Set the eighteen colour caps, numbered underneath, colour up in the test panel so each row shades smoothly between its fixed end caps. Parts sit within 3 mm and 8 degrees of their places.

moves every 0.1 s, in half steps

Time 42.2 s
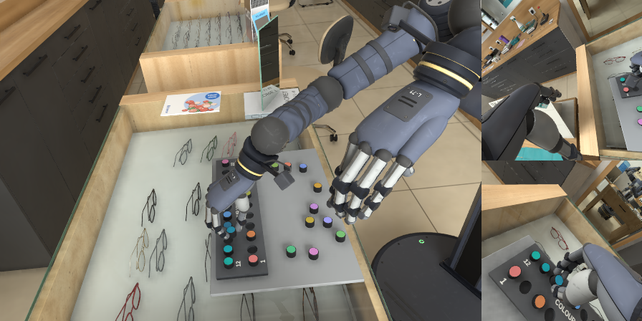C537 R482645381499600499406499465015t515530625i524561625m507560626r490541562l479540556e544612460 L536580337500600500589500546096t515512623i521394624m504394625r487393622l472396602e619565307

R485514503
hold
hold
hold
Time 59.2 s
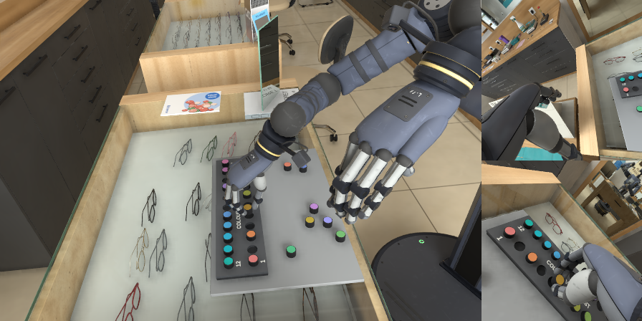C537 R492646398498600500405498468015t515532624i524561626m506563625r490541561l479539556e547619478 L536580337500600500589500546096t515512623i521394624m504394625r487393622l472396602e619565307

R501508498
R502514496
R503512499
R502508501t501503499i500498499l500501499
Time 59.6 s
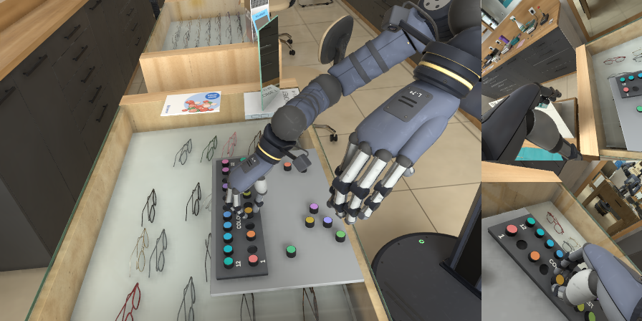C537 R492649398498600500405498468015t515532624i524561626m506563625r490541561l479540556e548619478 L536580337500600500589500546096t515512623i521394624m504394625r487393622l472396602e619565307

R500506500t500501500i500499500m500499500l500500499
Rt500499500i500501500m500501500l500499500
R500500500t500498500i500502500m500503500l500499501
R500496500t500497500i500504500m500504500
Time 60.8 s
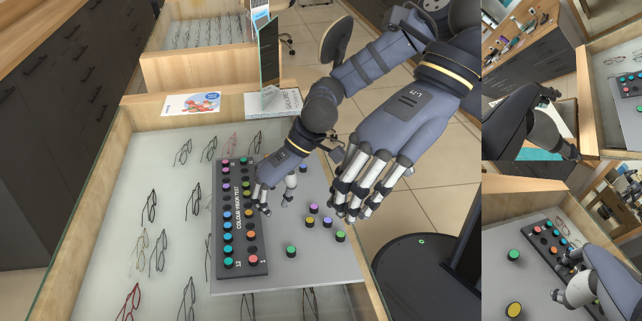C537 R510644394498600499407498463027t515526625i524568626m506568625r490540566l478539559e550622479 L536580337500600500589500546096t515512623i521394624m504394625r487393622l472396602e619565307

R587504484501492498500e511516497
R577506485501492498500e513516493
R557514488e514516496
R536520492498498499500
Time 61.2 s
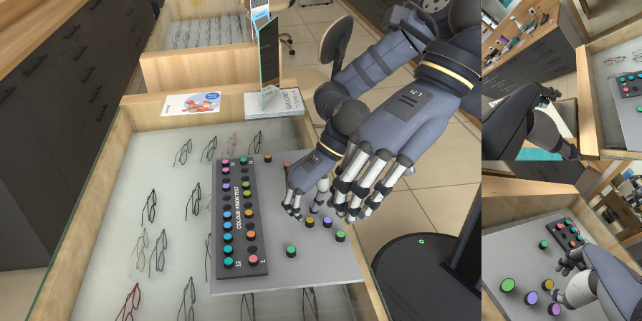C537 R525646391498600499409498459027t515526625i524568626m506568625r490540566l478539559e552625478 L536580337500600500589500546096t515512623i521394624m504394625r487393622l472396602e619565307

R515516497500498500500
R505506498
hold
hold
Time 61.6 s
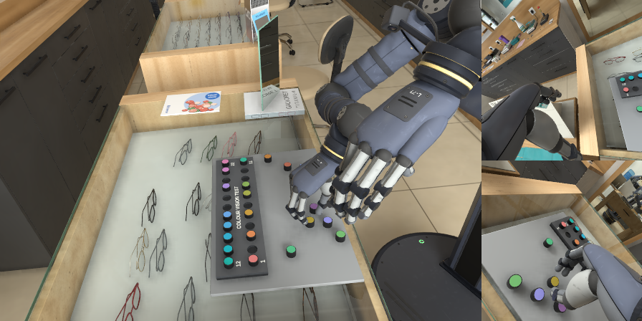C537 R526648391498600499409498458027t515526625i524568626m506568625r490540566l478539559e553627478 L536580337500600500589500546096t515512623i521394624m504394625r487393622l472396602e619565307

R499512502
R499522502t500505500i500495500m500496500
R500522500m500495500
R500516500t500505500i500494500m500495500
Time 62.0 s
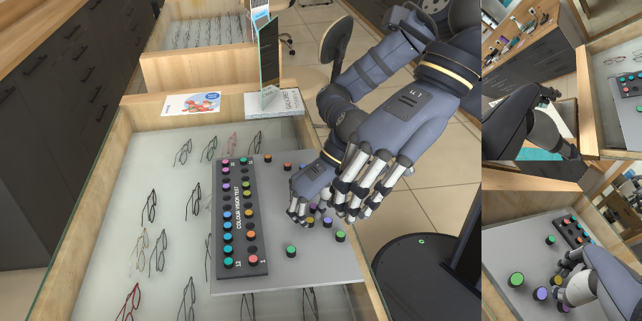C537 R526651391498600499409498458019t515530625i524564626m506564625r490540566l478539559e555628479 L536580337500600500589500546096t515512623i521394624m504394625r487393622l472396602e619565307

R500510500t500505500i500494500m500495500
R500500500t500505500i500494500m500495500
R500484500t500500499i499499500m500497500
R497468501t500505498i499497499m500498499r500500499
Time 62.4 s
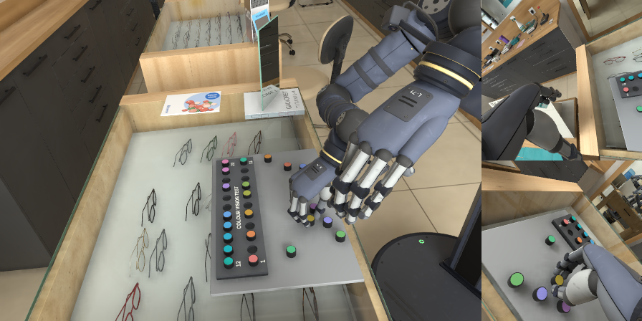C537 R526650391498600499409498458015t515530625i524561626m506561626r490540566l478539559e555628479 L536580337500600500589500546096t515512623i521394624m504394625r487393622l472396602e619565307

R488460505t501506498m500499499r500500497l501501498
R473462512500504500500t501507499m500498499
R451474523500506500500r500500497l501500497
R430486532500508500500i499496499r500501498l500500498
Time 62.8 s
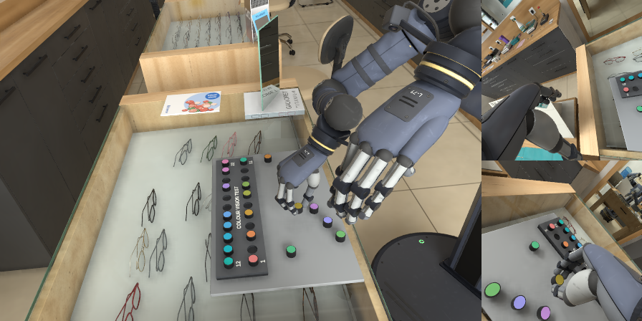C537 R518643395498600500408498461014t515532625i524561626m506561626r490540563l479540557e552624480 L536580337500600500589500546096t515512623i521394624m504394625r487393622l472396602e619565307

R415494538500510500500
R407500540500510500500
R413504539500510500500e487478520
R424506534500510500500
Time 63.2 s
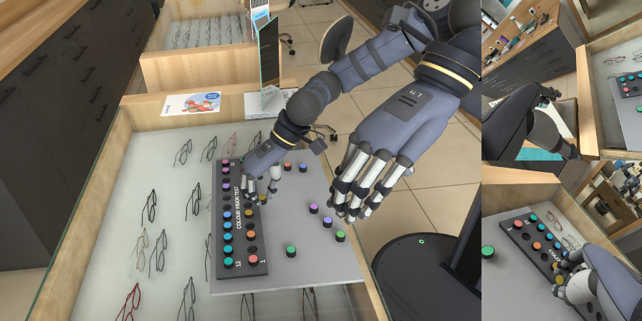C537 R498643403499600500405499468014t515532625i524561626m506561626r490541562l479540556e549620484 L536580337500600500589500546096t515512623i521394624m504394625r487393622l472396602e619565307

R444514524
R465520515499504502500r500500499l500500499
R484514509
hold
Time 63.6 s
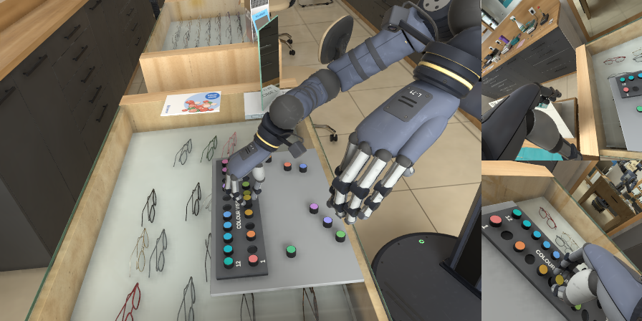C537 R491646406498600499404498471014t515532625i524561626m506561626r490541561l478540555e548619485 L536580337500600500589500546096t515512623i521394624m504394625r487393622l472396602e619565307

hold
R501500498
R501502498
R501506498
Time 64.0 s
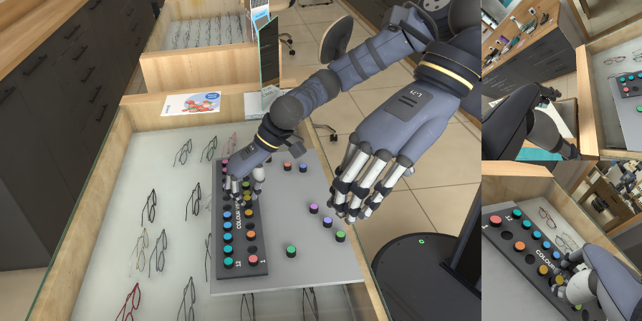C537 R492647406498600499404498471014t515532625i524561626m506561626r490541561l478540555e548619485 L536580337500600500589500546096t515512623i521394624m504394625r487393622l472396602e619565307

R501512498
R500512500
R500508500t500504499i500497499m500498499
R500506500t500501500i500499500m500499500
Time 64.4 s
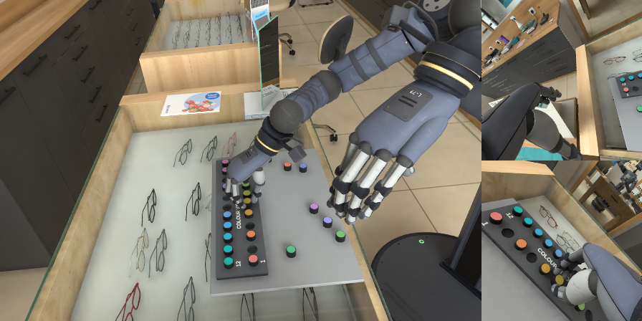C537 R491649406498600500404498471014t515531625i524561626m506561626r490541561l478540555e549620485 L536580337500600500589500546096t515512623i521394624m504394625r487393622l472396602e619565307

Rt500499500i500501500m500501500
R501498498t500498500i500503500m500503500
R501494498t500497500i500504500m500504500
R500486500t500496500i500505500m500505500
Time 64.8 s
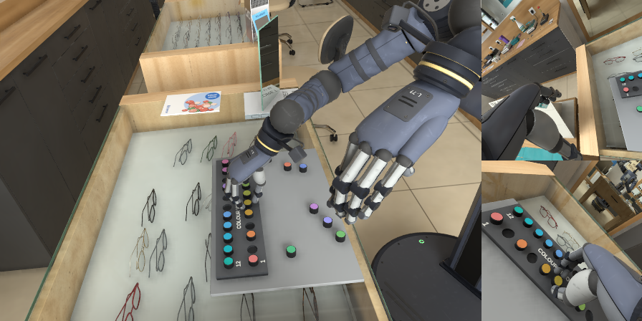C537 R492648406498600499404498471021t515529625i524564626m506565626r490541561l478540555e549620485 L536580337500600500589500546096t515512623i521394624m504394625r487393622l472396602e619565307

R504478502t500496500i500505500m500504500r500500502l500500502
R516480500500498500500
R531486497r500500503
R554488493500496500500i500500499l500500502
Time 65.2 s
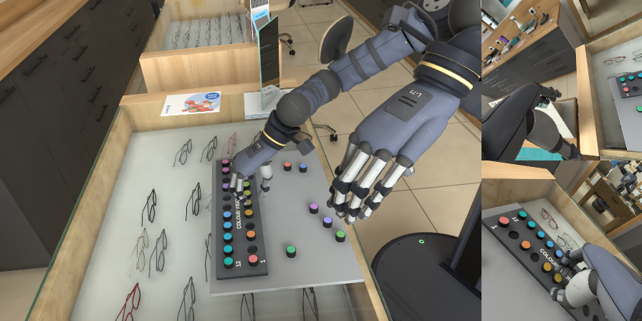C537 R497645405498600499405498470027t515526625i524568626m506568626r490541563l478540557e549620486 L536580337500600500589500546096t515512623i521394624m504394625r487393622l472396602e619565307

R578490490500494500500r500500502
R595496488501492498500r500500502
R603500488501490498500l501500501e514516508
R597504489500492500500e513516505
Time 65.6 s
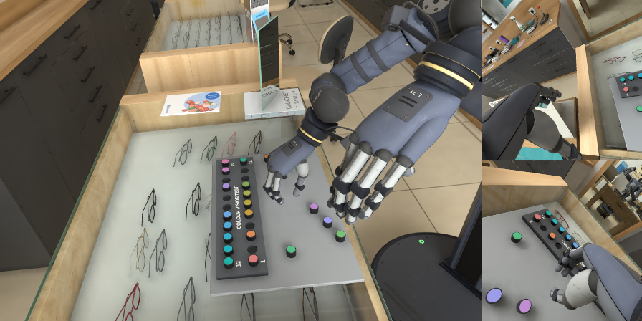C537 R518644403498600499407498464027t515525625i524568625m506568626r490541566l479540559e552623488 L536580337500600500589500546096t515512623i521394624m504394625r487393622l472396602e619565307

R585508490500494500500
R564516492501494498500l500499501
R540522494
R520516497
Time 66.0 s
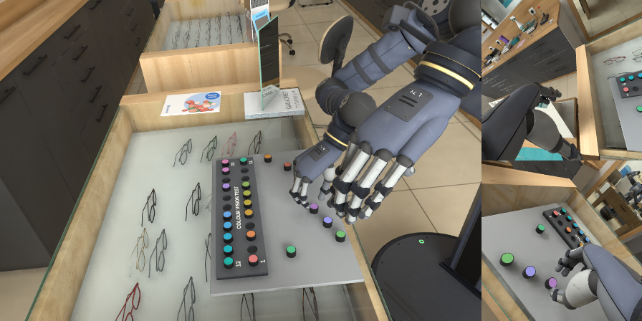C537 R530647402498600499408498461027t515525625i524568625m506568626r490541566l479539560e555627488 L536580337500600500589500546096t515512623i521394624m504394625r487393622l472396602e619565307

R505504498500498500500
hold
hold
R500512500
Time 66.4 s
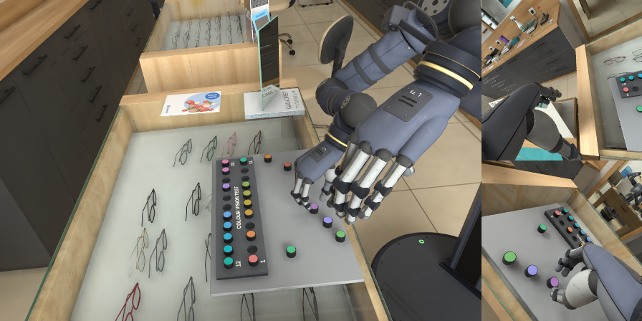C537 R530648401498600499408498460027t515525625i524568625m506568626r490541566l479539560e556627488 L536580337500600500589500546096t515512623i521394624m504394625r487393622l472396602e619565307

R499524502t500506499i500497500m500495499
R499524502t500507499i500496500m500494499
R500516500m500494500
Rt500504500i500496500m500495500
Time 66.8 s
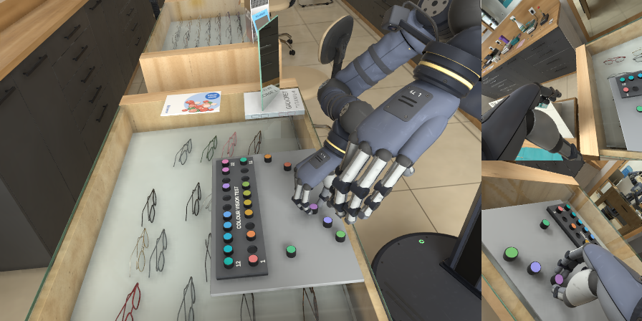C537 R530652402498600499408498460017t515531624i524564625m506562625r490541566l479539560e557629489 L536580337500600500589500546096t515512623i521394624m504394625r487393622l472396602e619565307

Rt500500501i500496500m500495500
R502484501t500498500i500496500m500501500
R499468502t501502499i499500500m500499499
R490460506500502500500t501507498i499500500m500498499r500500498l500501498
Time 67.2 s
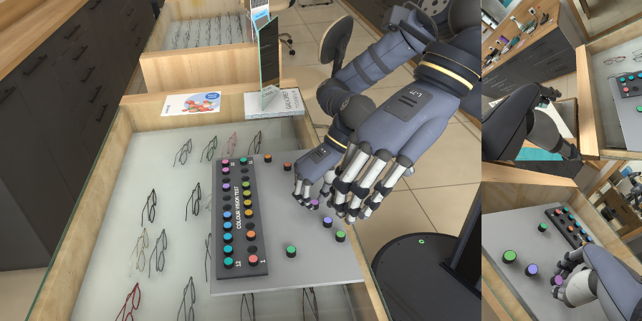C537 R530647402498600499408498460016t515530624i524562625m506561625r490541566l479539560e556628489 L536580337500600500589500546096t515512623i521394624m504394625r487393622l472396602e619565307

R477462513r500500497l501500497
R458474523500504500500t500505499l501500497
R438486534500508500500i500498499r500500497l500501498
R420492545500510500500e488472534
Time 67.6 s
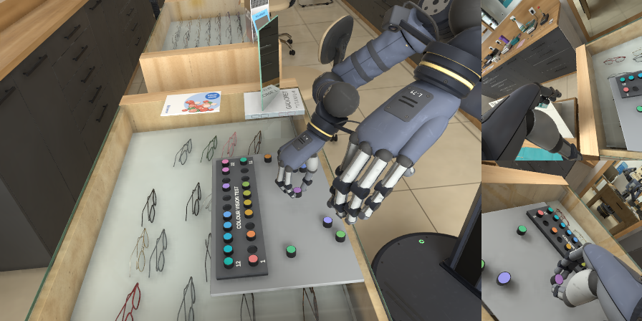C537 R519643408498600499407498464015t515532624i524563625m506561626r490541562l479540556e554624491 L536580337500600500589500546096t515512623i521394624m504394625r487393622l472396602e619565307

R409492550500512500500l500501499
R405494553500512500500
R405498553500510500500
R405502553500512500500
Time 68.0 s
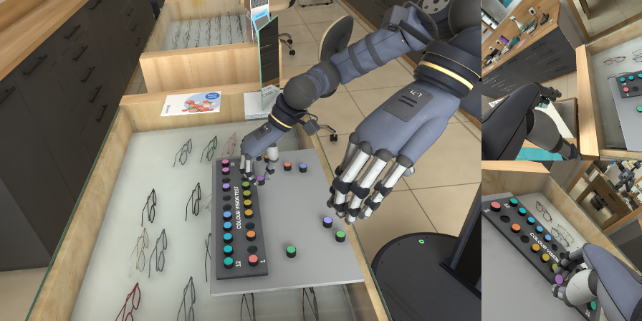C537 R500642418499600500404499472015t515532624i524563625m506561626r490541561l479540556e551618498 L536580337500600500589500546096t515512623i521394624m504394625r487393622l472396602e619565307

R408506552499512502500
R418508546499510502500
R433510539500508500500
R453516527502506501500
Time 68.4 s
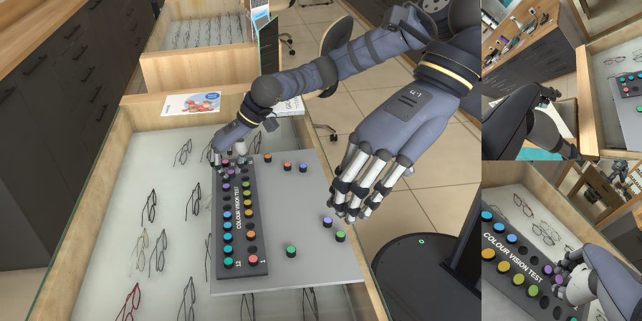C537 R480644429499600500402499480015t515532624i524563625m506561626r490541561l479540556e550615499 L536580337500600500589500546096t515512623i521394624m504394625r487393622l472396602e619565307

R471520516501504503500
R487514507
R496506503
R500500500
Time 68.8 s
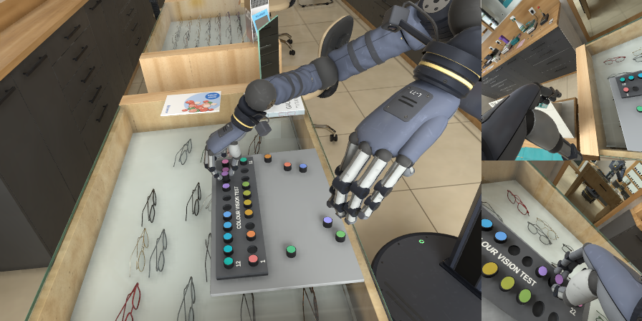C537 R478646430498600500402498481015t515532624i524563625m506561626r490541561l479540556e550616499 L536580337500600500589500546096t515512623i521394624m504394625r487393622l472396602e619565307

hold
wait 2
R502506501
R502512501t499503500i500499500m500497499r499501499l500500499
R500512500
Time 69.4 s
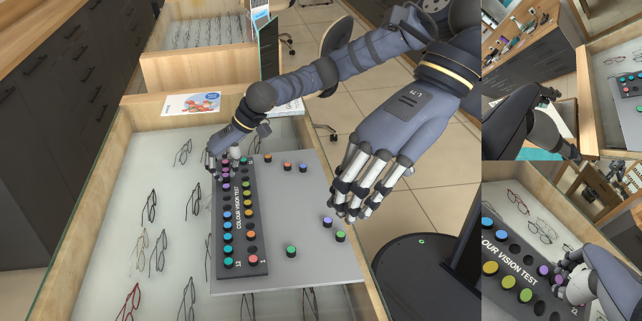C537 R478648430498600500402498481015t515531625i524563625m507561625r490541561l479540555e550616499 L536580337500600500589500546096t515512623i521394624m504394625r487393622l472396602e619565307

R500510500t499503499m500498499
Rt500501499m500499500r501500500l500500501
R502502501t501500500i500501500m500501500r501499501
Rt501498500i500503500m500503500
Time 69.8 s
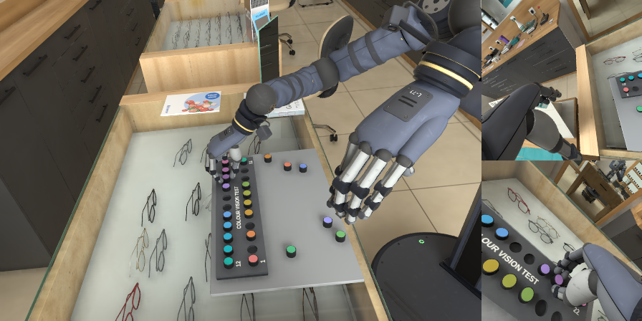C537 R478649431498600500402498481017t515530625i524563625m507561626r491541561l478540556e551617499 L536580337500600500589500546096t515512623i521394624m504394625r487393622l472396602e619565307

R500496500t500497500i500504500m500504500
R500486500t500496500i500505500m500505500
R502478501i500502500m500505500r500500502l500500501
R510480503i500501500l500500502
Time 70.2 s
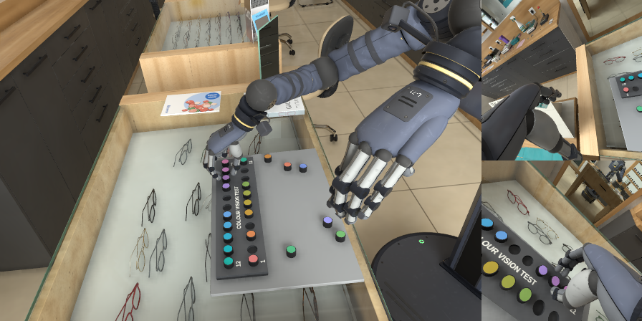C537 R478646431498600500402498481025t515527625i524568625m507567626r491540562l478540556e550616499 L536580337500600500589500546096t515512623i521394624m504394625r487393622l472396602e619565307

R524484506t500499500e501492519
R543488512r499500503l501499502
R561492518l501499502
R577494522
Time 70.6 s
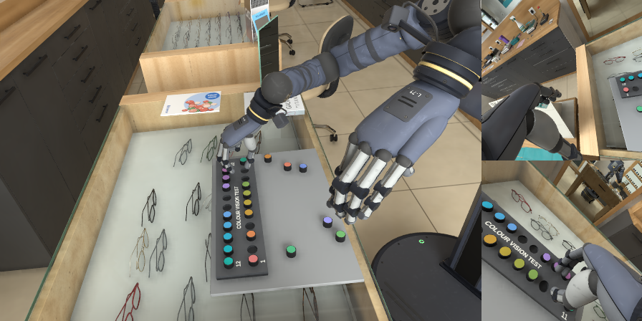C537 R489644434498600500402498481026t515526624i524567625m507568626r490540565l479539559e552615506 L536580337500600500589500546096t515512623i521394624m504394625r487393622l472396602e619565307

R589496526r500500501
R593500526
R591502525
R582504522
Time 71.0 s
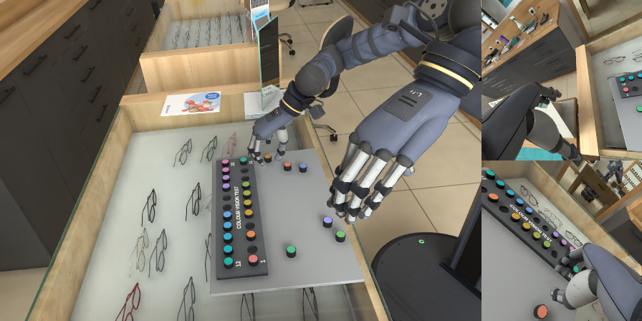C537 R509644439497600500402497481026t515526624i524567625m507568626r490540566l479539559e560615518 L536580337500600500589500546096t515512623i521394624m504394625r487393622l472396602e619565307

R569510520
R550516514
R530520507e514492521
R514514503e506492510
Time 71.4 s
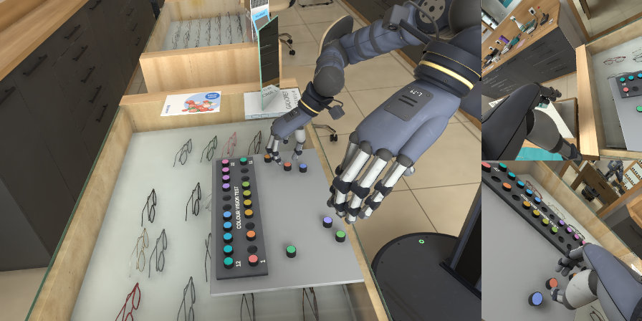C537 R519647442498600500402498481026t515526624i524567625m507568626r490540566l479539559e565613524 L536580337500600500589500546096t515512623i521394624m504394625r487393622l472396602e619565307

Re503498504
hold
hold
R499512502
R499524502t500505500i500496500m500495500
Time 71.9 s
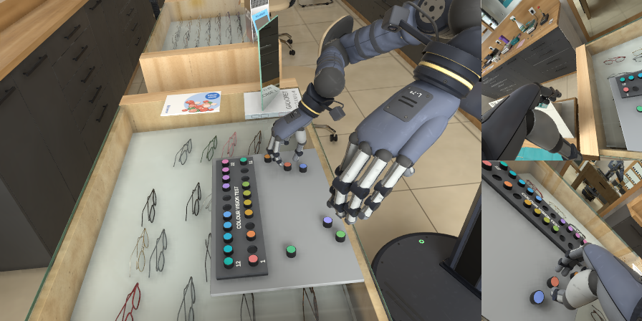C537 R519648442498600500402498481026t515526624i524567625m507568626r490540566l479539559e565613525 L536580337500600500589500546096t515512623i521394624m504394625r487393622l472396602e619565307

R500522500i500495500m500494500
R500516500t500505500i500495500m500494500
Rt500505500i500495500m500494500
R500500500t500505500i500495500m500494500
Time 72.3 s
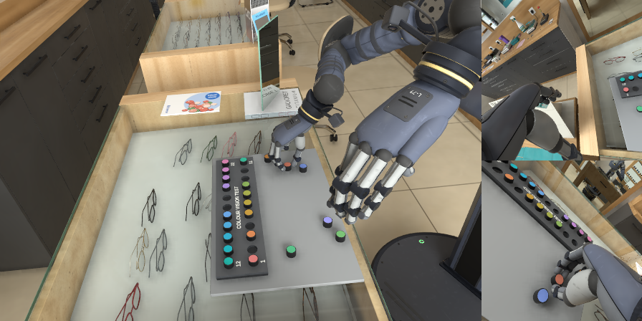C537 R519652442498600500402498481016t515531625i524562626m507562626r490540566l479539559e566614525 L536580337500600500589500546096t515512623i521394624m504394625r487393622l472396602e619565307

R501484498t500502499i499499499m500499499
R501468498t501505498i499498499m499498498r500500498l500500499
R497460489500498500500i499499499r500500497l500500497
R491462475
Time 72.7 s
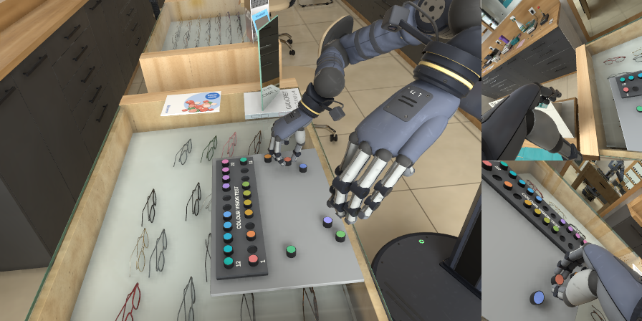C537 R518646441498600500402498480015t515532624i524562625m506561625r490540564l479539558e564613524 L536580337500600500589500546096t515512623i521394624m504394625r487393622l472396602e619565307

R481474451500496500500t500504499r500500497
R473486428500494500500r500501498l500501498
R467490411500494500500
R463490402500494500500
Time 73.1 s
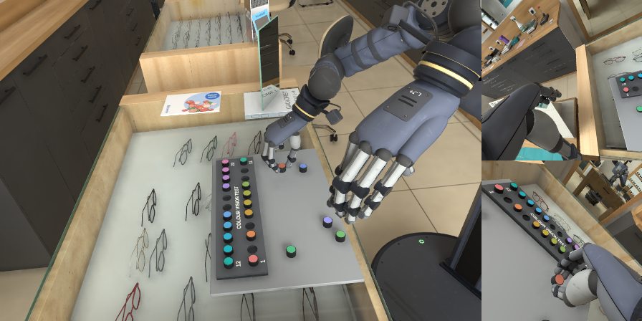C537 R513642426498600500403498477015t515532624i524562625m506561625r490541561l478540555e557619507 L536580337500600500589500546096t515512623i521394624m504394625r487393622l472396602e619565307

R462492399500492500500
R463496397500492500500
R463500397499494502500
R462502399499494502500
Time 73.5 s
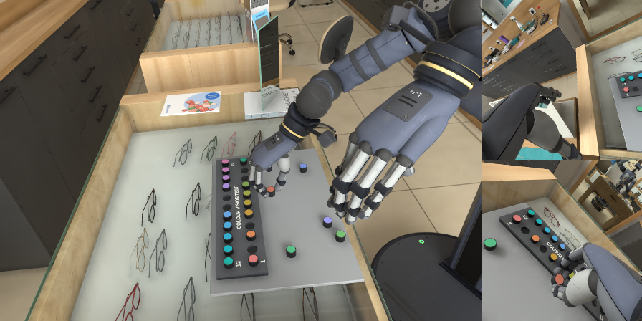C537 R505641404499600500404499471015t515532624i524562625m506561625r490541561l478540555e549621484 L536580337500600500589500546096t515512623i521394624m504394625r487393622l472396602e619565307

R462506399499492502500e480484412
R463508402499492502500
R467508411497494501500
R472512423497494501500
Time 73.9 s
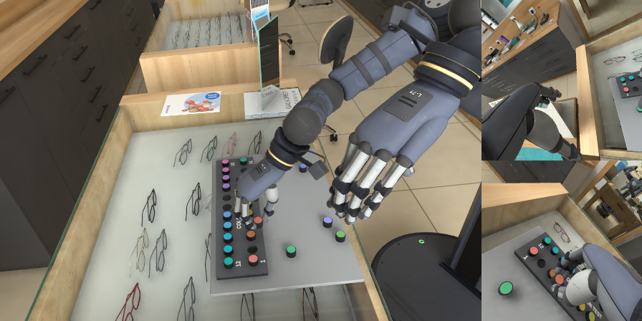C537 R497643382499600500406499466015t515532624i524562625m506561625r490541561l478540555e546617464 L536580337500600500589500546096t515512623i521394624m504394625r487393622l472396602e619565307

R478518445
R486522467499498502500
R493516487
Rt499504499r500500499
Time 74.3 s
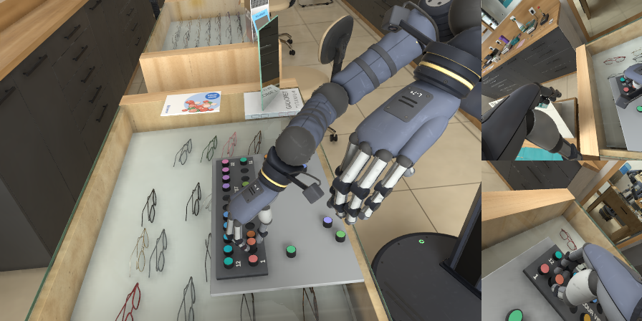C537 R493646373498600500407498464015t515532624i524562625m506561625r490541561l478540555e547615456 L536580337500600500589500546096t515512623i521394624m504394625r487393622l472396602e619565307

hold
hold
R500508500
R502514501
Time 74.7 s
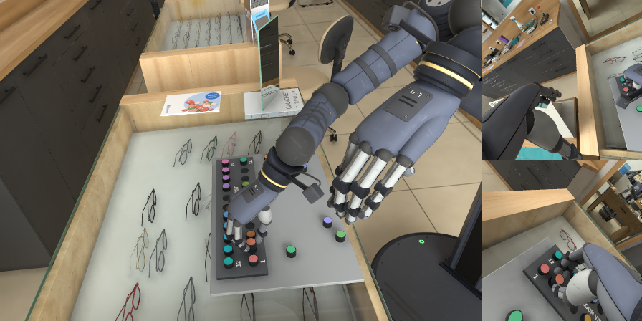C537 R493647373498600499407498464015t514532624i524562625m506561625r490541561l478540555e547616456 L536580337500600500589500546096t515512623i521394624m504394625r487393622l472396602e619565307

R502514501
R500508500t500503500m500499500
R500504500t500501500i500499500
R502502501t500499500i500501500m500501500
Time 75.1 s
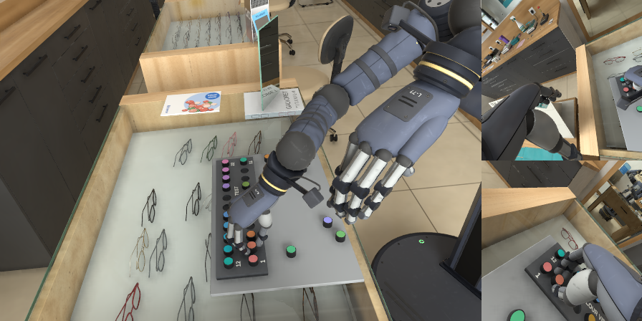C537 R493649373498600499407498464015t514531625i524562625m506561626r490541561l478540555e547616456 L536580337500600500589500546096t515512623i521394624m504394625r487393622l472396602e619565307

R502500501t500498500i500503500m500502500
R500496500t500497500i500504500m500504500
R500486500t500496500i500505500m500505500
R503478499i500503500r500500502l500500502
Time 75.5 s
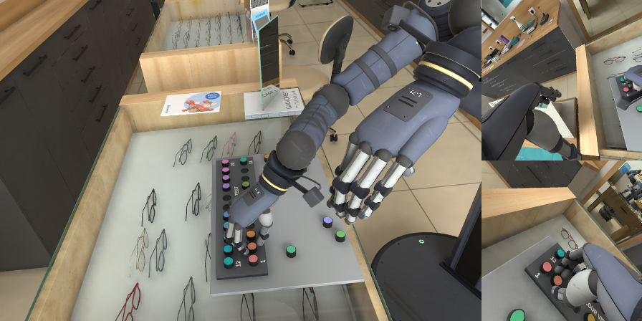C537 R494649373498600499407498464021t514529625i524565625m506564626r490541561l478540555e547616456 L536580337500600500589500546096t515512623i521394624m504394625r487393622l472396602e619565307

R512480500t501498500m500503500r500499503l500499503
R523486499500498500500l501499503
R542492498500494500500r500500502l501499502
R557496495500492500500r500500502
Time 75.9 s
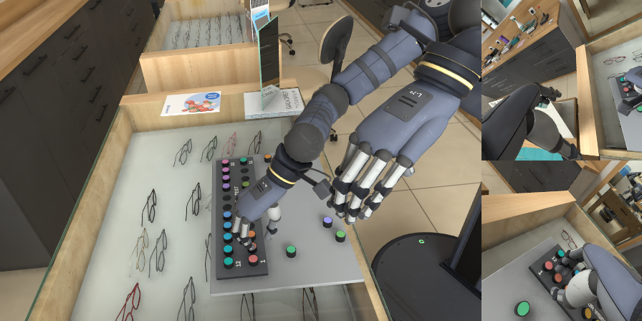C537 R499645373498600499408498462026t515526625i524568625m506568626r490540564l479539558e548617457 L536580337500600500589500546096t515512623i521394624m504394625r487393622l472396602e619565307

R565500494501492498500l500500501
R562502495501492498500r500500502l500500501e506512510
R548512496500494500500
R530520498500496500500
